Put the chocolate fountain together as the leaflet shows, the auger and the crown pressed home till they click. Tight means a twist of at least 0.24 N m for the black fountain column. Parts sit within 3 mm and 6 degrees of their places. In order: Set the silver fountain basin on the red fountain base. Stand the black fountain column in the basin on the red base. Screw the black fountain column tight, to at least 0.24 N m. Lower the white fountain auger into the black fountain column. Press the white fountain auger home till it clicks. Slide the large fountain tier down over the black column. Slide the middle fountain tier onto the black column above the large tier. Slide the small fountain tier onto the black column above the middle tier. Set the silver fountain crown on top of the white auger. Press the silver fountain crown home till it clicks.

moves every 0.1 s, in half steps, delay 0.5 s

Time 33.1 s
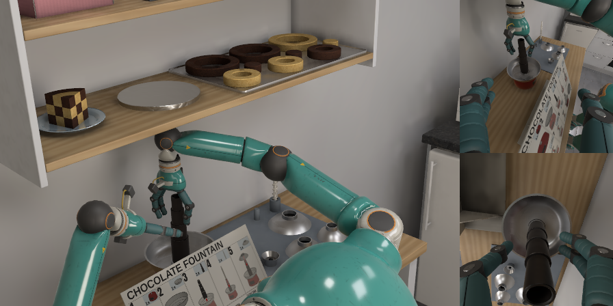C523 R457721650501600501416500554072t500455645i512544647m488543647e529677638 L447688575530556577593500464126t500575645i512426647m488426647e419714484

hold
R500500500502498501500
hold
R500500500500500500500
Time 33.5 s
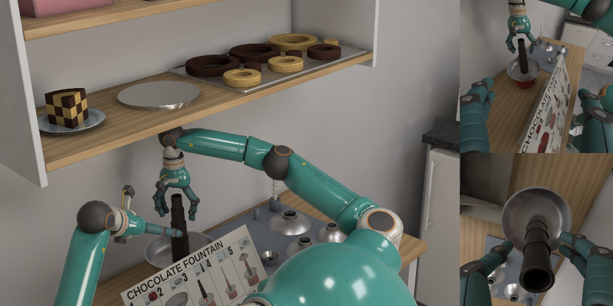C523 R458721652501600501406501535072t500455645i512544647m488543647e529678638 L447688575530556577593500464126t500575645i512426647m488426647e419714484

hold
hold
Rt500504500i500496500m500496500
Rt500505500i500495500m500495500
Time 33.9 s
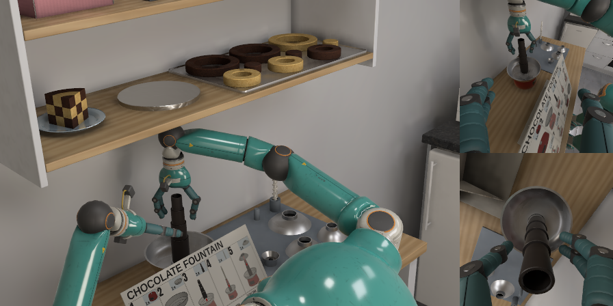C523 R458721652501600501403501526072t500455645i512544647m488543647e529678638 L447688575530556577593500464126t500575645i512426647m488426647e419714484

Rt500505500i500495500m500495500
Rt500505500i500495500m500495500
Rt500505500i500495500m500495500
Rt500505500i500495500m500495500
Rt500505500i500495500m500495500
Rt500505500i500495500m500495500
